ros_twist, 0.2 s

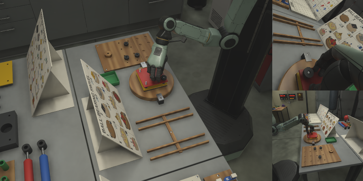R 475 -197 75, 0 1 -100, 97 26 0, 32, tips 20 31 149, 31 83 150, 8 80 149, -13 49 80. Base. Camera 1275 382 1071, -49 -45 -75, -67 75 -2

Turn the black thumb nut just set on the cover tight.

twist: {linear: {x: 0.031, y: 0.140, z: 0.000}, angular: {x: 0.00, y: 0.00, z: 0.00}}
gripper: {position: 0.031}
thumb: {thumb_x: 0.000, thumb_y: 0.000, thumb_z: 0.000}
index: {index_x: 0.000, index_y: -0.005, index_z: 0.000}
middle: {middle_x: 0.001, middle_y: 0.009, middle_z: 0.006}
ring: {ring_x: 0.000, ring_y: 0.000, ring_z: 0.000}
cmd_vel: {linear: {x: -0.001, y: 0.000}, angular: {z: -0.01}}
